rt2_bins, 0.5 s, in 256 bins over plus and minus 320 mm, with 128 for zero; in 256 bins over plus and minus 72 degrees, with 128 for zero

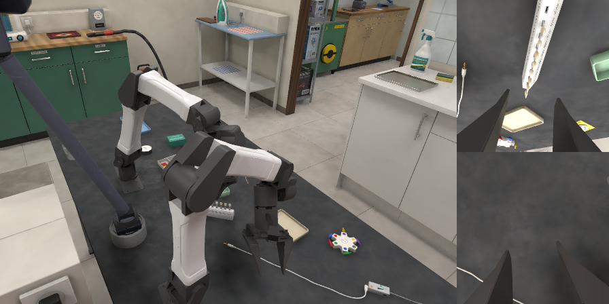R 262 -350 104, -18 -46 -87, -94 33 2, 52. L 274 -29 97, 27 -20 -94, 63 78 1, 52. Camera -62 -728 727, 40 75 -53, 89 -45 3

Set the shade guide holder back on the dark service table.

0 128 128 128 128 128 128 79 127 128 116 129 130 128 80
